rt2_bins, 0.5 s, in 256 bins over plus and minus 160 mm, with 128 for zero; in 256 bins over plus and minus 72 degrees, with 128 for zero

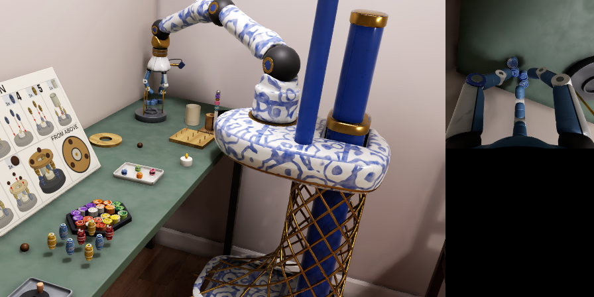R 606 -315 835, 2 -2 -100, 4 100 -2, 32, tips 0 -24 146, 20 12 146, -21 12 146. Base. Camera -198 1416 1405, 26 -89 -39, -94 -32 10

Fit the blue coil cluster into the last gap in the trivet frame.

0 131 125 122 128 128 127 199 128 128 128 128 128 128 128 128 128 128 128 128
